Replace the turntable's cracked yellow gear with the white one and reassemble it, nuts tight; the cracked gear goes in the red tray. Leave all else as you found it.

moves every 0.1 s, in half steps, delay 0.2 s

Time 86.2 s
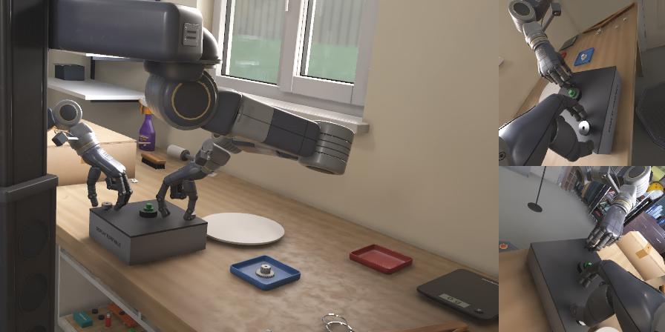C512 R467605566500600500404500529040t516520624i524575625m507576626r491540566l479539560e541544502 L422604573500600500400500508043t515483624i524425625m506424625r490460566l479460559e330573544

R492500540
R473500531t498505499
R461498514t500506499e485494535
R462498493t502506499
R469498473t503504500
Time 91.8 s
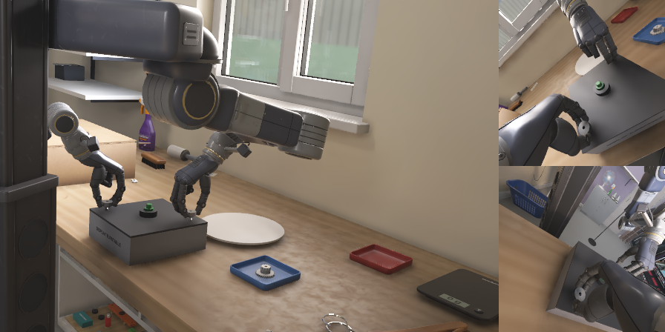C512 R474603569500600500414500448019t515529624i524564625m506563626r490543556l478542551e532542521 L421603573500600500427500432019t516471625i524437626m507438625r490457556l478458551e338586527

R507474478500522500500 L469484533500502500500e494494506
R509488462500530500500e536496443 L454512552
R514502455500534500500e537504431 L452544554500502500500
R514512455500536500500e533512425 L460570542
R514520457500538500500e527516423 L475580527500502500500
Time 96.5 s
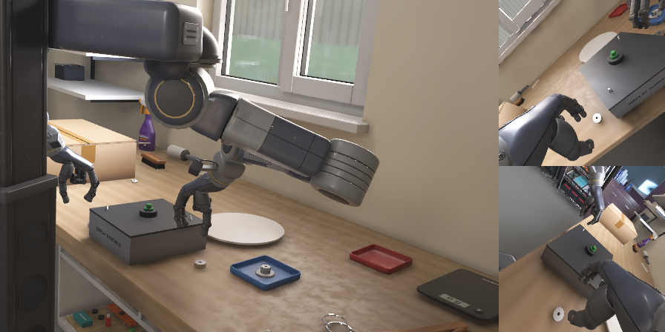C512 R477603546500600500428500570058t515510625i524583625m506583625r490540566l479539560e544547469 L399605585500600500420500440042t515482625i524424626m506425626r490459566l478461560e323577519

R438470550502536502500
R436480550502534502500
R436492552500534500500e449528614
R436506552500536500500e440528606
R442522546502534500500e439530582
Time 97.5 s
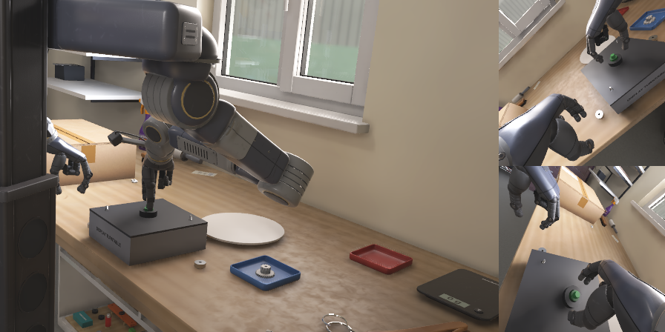C512 R448601571501600500480500598058t515510625i524583625m506583625r490540566l479539560e524565513 L395600584500600500419500441042t515482625i524424626m506425626r490459566l478461560e321575519

R500506498
hold
hold
hold
hold
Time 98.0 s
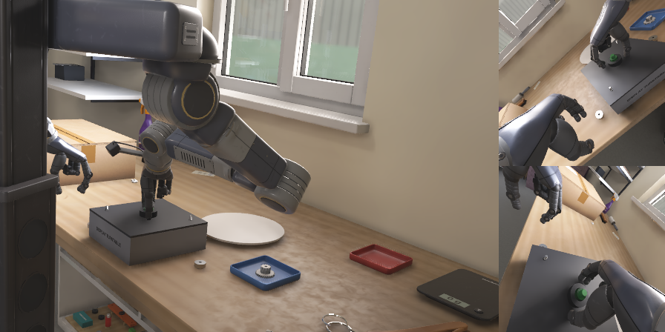C512 R448605571501600500481500598058t515510625i524583625m506583625r490540566l479539560e524567512 L395600584500600500419500441042t515482625i524424626m506425626r490459566l478461560e321575519

hold
R502498498
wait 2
Rt500503500i500498500m500498500
Rt500507500i500495500m500495500
hold
Ri500495500m500495500
Rt500504500i500495500m500495500
Rt500504500i500495500m500495500
Rt500504500i500495500m500495500
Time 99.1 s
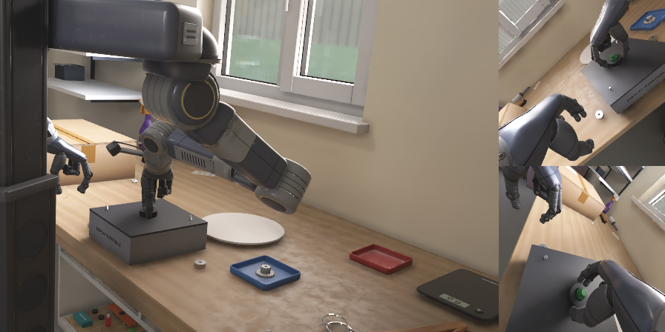C512 R448605571501600500481500598045t515517625i524577625m506577625r490540566l479539560e524567512 L395600584500600500419500441042t515482625i524424626m506425626r490459566l478461560e321575519

Rt500505500i500495500m500495500
Rt500499500i500495500m500495500
R500500498t500507498i499497499m500497499
Rt501518496i499493498m500493497r500500498l500501498
Rt502529492i499489497m500490496r500500497l501500497
Rt503528492i499488497m500489496r500500497l501500497
Rt503528492i498486497m500488496r500500497l501500497
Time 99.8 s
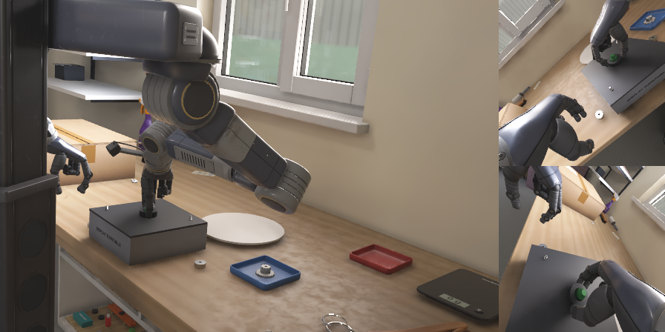C512 R448605571501600500481500598035t515521624i524571625m506571625r490540565l479539558e524567512 L395600584500600500419500441042t515482625i524424626m506425626r490459566l478461560e321575519

Rr500500497
Rr500500497l500500498
Rr500500497l500500498
hold
R500484498r500501498l500501498
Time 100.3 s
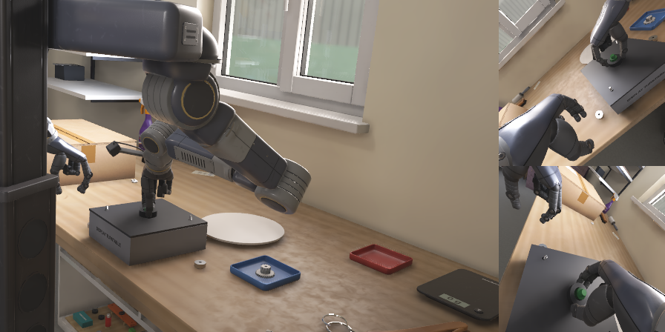C512 R448605571501600500481500598034t515522624i524571625m506571625r490540560l479539554e524567512 L395600584500600500419500441042t515482625i524424626m506425626r490459566l478461560e321575519

R500462498e503484514
R502446500e505476520
R506438500r499501499l500501499e507474520
R530444513e520472507
R559458532e535474483
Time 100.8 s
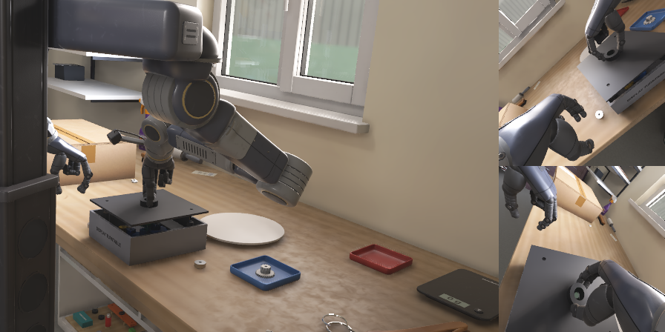C512 R448597571501600500481500598034t515522624i524571625m506571625r490541558l479540552e524564514 L395600584500600500419500441042t515482625i524424626m506425626r490459566l478461560e321574519

R580480543r500501499l500501499e539478466
R588498548e536486457
R588510548e530494457
R586516547502500502500e521494465
R584522547e517496471
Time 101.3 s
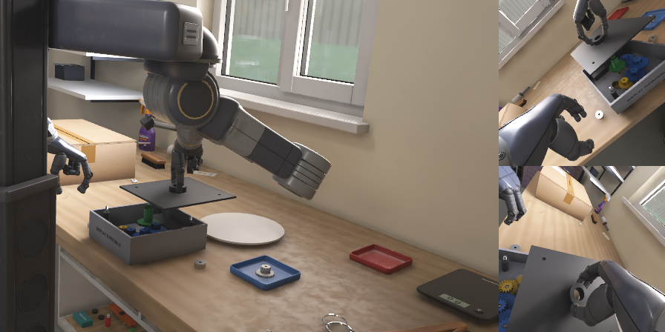C512 R467591581500600500481500598034t515522624i524571625m506571625r490542556l478542551e532558509 L395600584500600500419500441042t515482625i524424626m506425626r490459566l478461560e321575519

R584528545e511498478
R582534545e505500486
R580538543e502500494
R576544541
R574550541
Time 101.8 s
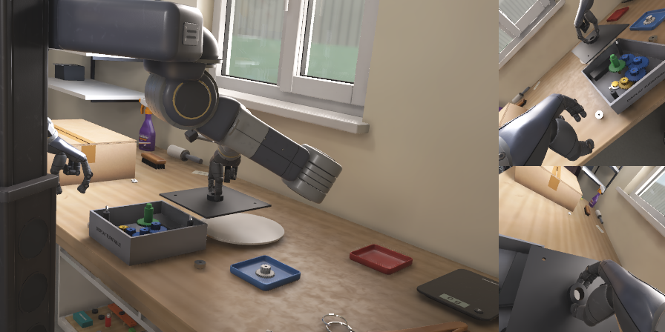C512 R490599595499600500481500598034t515522624i524571625m506571625r490542556l478542551e536557502 L395600584500600500419500441042t515482625i524424626m506425626r490459566l478461560e321575519

R559556534
R543560524
R524550511
R508534502
R500516498e498500504
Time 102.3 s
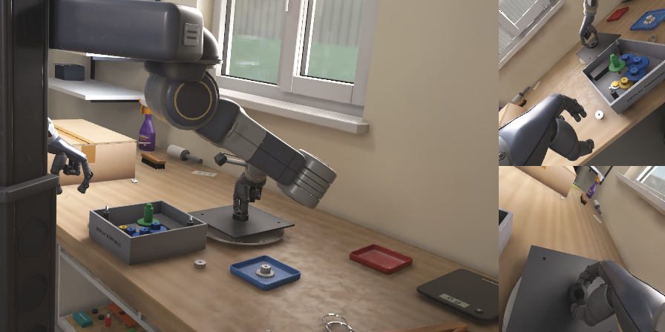C512 R507615604499600500481500598034t515522624i524571626m506571625r490542556l478542551e534560503 L395600584500600500419500441042t515482625i524424626m506425626r490459566l478461560e321575519

Re500496504
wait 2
R500500498t503524493i498487496m500489496r500501499
Rt501511498i499494499m500495499r500501500
Rt500499500i500501500m500501500r500499500
Rt500498500i500502500m500502500r500499500
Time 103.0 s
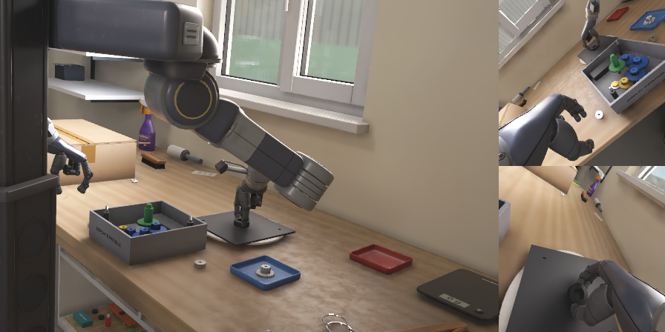C512 R507618604500600501481499598034t515522624i524571625m506571625r490543556l478542551e533561503 L395600584500600500419500441042t515482625i524424626m506425626r490459566l478461560e321575519

Rt500498500i500503500m500503500
Rt500497500i500504500m500504500
Rt500491500i500508500m500509500r500500503l500499501
Rt500491500i500509500m500509500r500499503l501498505
Ri500506500r500499507l500498504
Rt500498500l501498504
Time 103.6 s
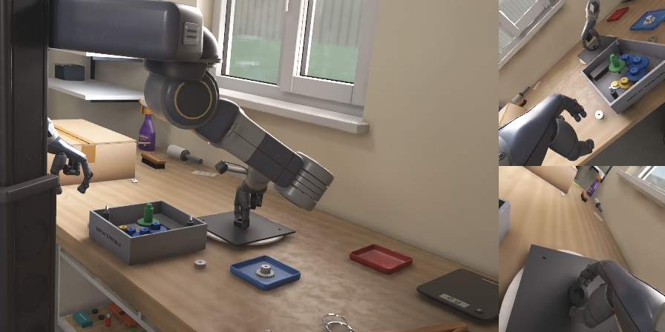C512 R507619604500600501481499598050t515514624i524579626m506579625r490542557l478541551e532561503 L395600584500600500419500441042t515482625i524424626m506425626r490459566l478461560e321575519

Rr500500503l501499504
Rr500500502l501500504
Rr500500502
hold
R498496498t500502500i500498500m500498500r500500502l500500501
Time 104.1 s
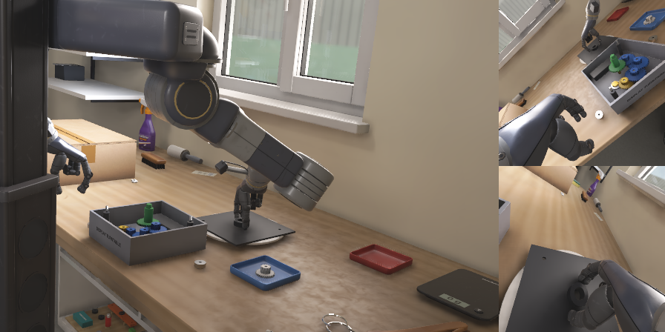C512 R507619604500600501481499598058t515510624i524583626m506583625r490541564l479539559e532561503 L395600584500600500419500441042t515482625i524424626m506425626r490459566l478461560e321575519

R494480496t500510500i500490500m500490500
R488460492t500512500i500488500m500488500
R463454477500498500500t500502500i500499500m500499500
R432460459500496500500t501509499i499496499m500496499r500500499l500500499e508494490
R414468451498494500500t500503500i500497500m500497500r500499500l500499500
R410472446498494500500
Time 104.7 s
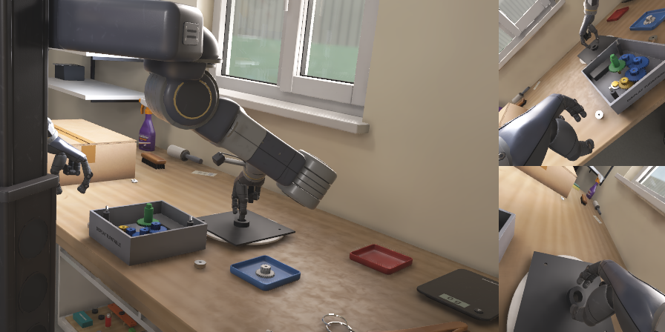C512 R503612602499600501481499598039t515520624i524574626m506574625r490541566l479539560e534560502 L395600584500600500419500441042t515482625i524424626m506425626r490459566l478461560e321575519

R406476446t500506499i500497500m500497500r500500499l500500499
R406478446500496500500t500499500i500499500m500499500r500501500l500501500
R406480446500494500500t500499500e489508514
R408482444498494500500r500500501
R408484446498496500500
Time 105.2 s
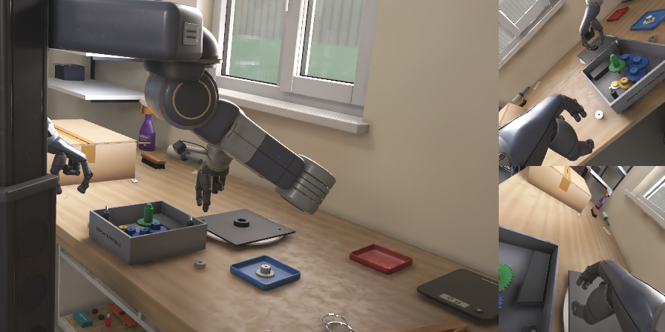C512 R478604588500600500476500597029t515526624i524570625m506570625r490540565l478539559e533563501 L395600584500600500419500441042t515482625i524424626m506425626r490459566l478461560e321575519

R408486446500496500500
R416496451500494500500
R432506459e473514527
R457518472e481512513
R484530487
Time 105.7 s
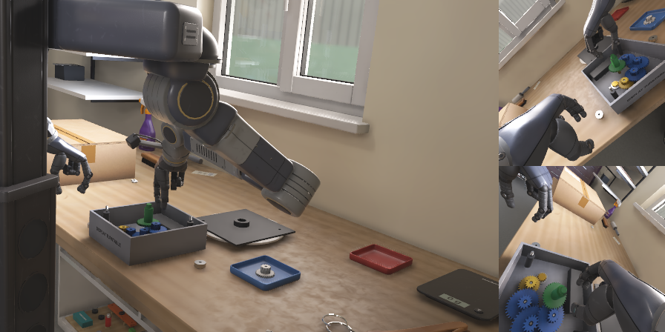C512 R453601574500600500472500596032t515523624i524570625m506570625r490540566l478539560e526567508 L395600584500600500419500441042t515482625i524424626m506425626r490459566l478461560e321575519

R498526496
R502512500
hold
hold
R500500498t500501500i500498500m500499500
